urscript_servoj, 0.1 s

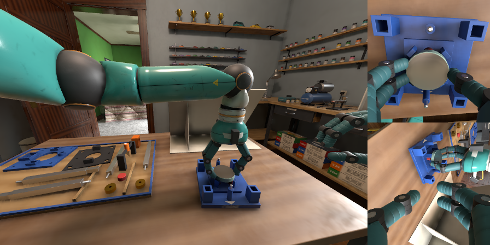R joints 57 65 -45 84 -53 65 107, 515 -187 159, 3 81 -59, 2 59 81, 22, tips 0 -20 146, 12 19 146, -12 19 146. L joints 78 25 -61 77 -112 93 -8, 504 19 56, 0 0 -100, 33 -94 0, 50, tips 0 33 145, 12 -34 147, -12 -33 147. Torso joints 469. Base. Head 19 17. Camera 196 31 284, 90 32 -30, 33 -94 0
servoj([1.0035, 1.1407, -0.7856, 1.4720, -0.9187, 1.1351, 1.8633]) # right
rq_move(210) # right
set_thumb([0.000, -0.020, 0.146]) # right
set_index([0.012, 0.019, 0.146]) # right
set_middle([-0.012, 0.019, 0.146]) # right
servoj([1.3658, 0.4393, -1.0619, 1.3375, -1.9471, 1.6148, -0.1339]) # left
rq_move(155) # left
set_thumb([0.000, 0.033, 0.145]) # left
set_index([0.012, -0.034, 0.147]) # left
set_middle([-0.012, -0.033, 0.147]) # left
set_torso([0.469])
set_base([0.000, 0.000, 0.0000])
set_head([0.3388, 0.3006])

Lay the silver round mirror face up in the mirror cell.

rq_move(211) # right
set_thumb([0.000, -0.021, 0.145]) # right
servoj([1.3586, 0.4356, -1.0680, 1.3300, -1.9530, 1.6034, -0.1380]) # left
rq_move(184) # left
set_thumb([0.000, 0.018, 0.141]) # left
set_index([0.012, -0.020, 0.144]) # left
set_middle([-0.012, -0.021, 0.144]) # left
set_base([0.000, 0.000, 0.0001])
